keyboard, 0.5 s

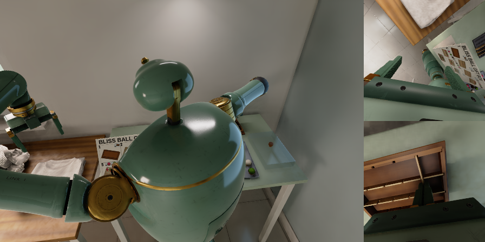R 313 852 1073, 0 100 0, 99 0 15, 2. L -503 458 516, 0 100 0, 69 0 72, 110. Base. Camera 891, -2 61 79, 100 3 0

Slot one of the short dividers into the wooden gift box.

R> f5 x2
